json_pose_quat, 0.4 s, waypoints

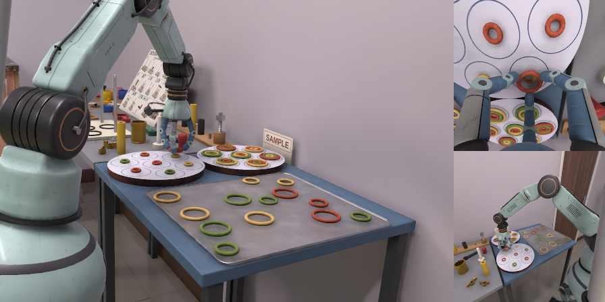R 455 313 54, -1 0 -100, 69 73 0, 43, tips 0 -29 147, 26 15 147, -26 15 147. Base. Camera -294 -832 419, 62 74 -26, 78 -63 5
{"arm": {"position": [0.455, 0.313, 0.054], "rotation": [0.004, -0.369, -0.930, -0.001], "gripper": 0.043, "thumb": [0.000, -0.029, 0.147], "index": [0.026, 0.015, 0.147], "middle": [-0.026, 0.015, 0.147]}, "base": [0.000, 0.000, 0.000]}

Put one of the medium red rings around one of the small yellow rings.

{"arm": {"position": [0.455, 0.312, 0.047], "rotation": [0.004, -0.369, -0.930, -0.002], "gripper": 0.028, "thumb": [0.000, -0.026, 0.146], "index": [0.022, 0.012, 0.146], "middle": [-0.022, 0.013, 0.146]}}
